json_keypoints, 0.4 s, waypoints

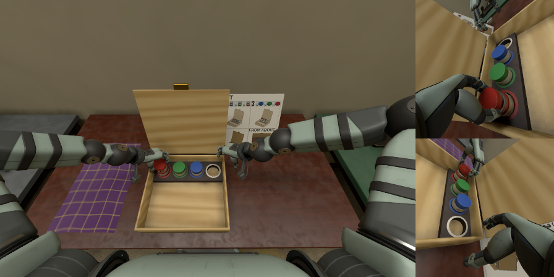R 440 -81 927, 2 1 -100, 69 72 2, 72, tips 12 -3 104, 20 82 105, 5 82 105, -8 34 55. L 439 207 894, 0 -1 -100, -67 75 -1, 44, tips 13 -12 105, 20 -68 105, 6 -70 105, -8 -36 47. Base. Head 0 53. Camera 129 1 1492, 60 0 -80, 0 -100 0
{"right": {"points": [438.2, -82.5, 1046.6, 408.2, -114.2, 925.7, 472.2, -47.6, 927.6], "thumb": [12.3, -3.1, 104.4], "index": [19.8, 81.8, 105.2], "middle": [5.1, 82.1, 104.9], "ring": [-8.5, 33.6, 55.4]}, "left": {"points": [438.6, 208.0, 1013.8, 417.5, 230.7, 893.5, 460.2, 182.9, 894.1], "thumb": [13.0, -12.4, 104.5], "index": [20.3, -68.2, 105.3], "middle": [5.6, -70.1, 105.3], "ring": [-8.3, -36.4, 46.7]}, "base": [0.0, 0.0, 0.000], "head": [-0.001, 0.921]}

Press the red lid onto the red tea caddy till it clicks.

{"right": {"points": [457.7, -178.8, 1046.6, 426.4, -209.4, 925.7, 492.4, -144.7, 927.6], "thumb": [12.4, -3.7, 104.7], "index": [19.9, 81.8, 105.1], "middle": [5.2, 82.6, 105.2], "ring": [-8.4, 33.6, 55.5]}, "left": {"points": [438.5, 207.5, 1013.7, 422.3, 224.7, 893.5, 455.2, 187.9, 893.9], "thumb": [16.0, -53.4, 88.5], "index": [18.0, -45.5, 100.4], "middle": [5.6, -47.1, 99.3], "ring": [-8.3, -36.0, 47.1]}, "base": [0.0, 0.1, 0.000], "head": [0.002, 0.920]}
